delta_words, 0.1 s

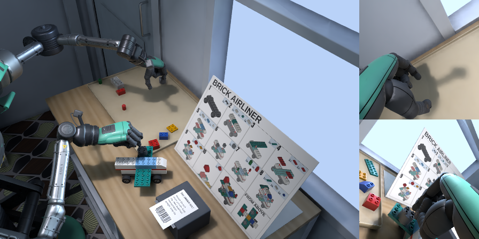R -133 783 708, 57 82 6, 79 -57 23, 0, tips 21 44 80, 17 48 125, 6 44 75, -10 40 66, -22 39 60. L -90 786 1026, -1 100 -1, -76 -2 -65, 27, tips 15 -18 124, 15 -76 125, 6 -43 74, -10 -40 66, -21 -39 60. Base. Camera 1717, 0 69 72, 100 0 0

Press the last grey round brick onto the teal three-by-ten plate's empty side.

R right 0t500501500i500500501m500500500r500500500l500500500 L right 7 down 4 away 61 ccw 7 open 1t500500500i500500500m500500500r500500500l500500500 B500500500
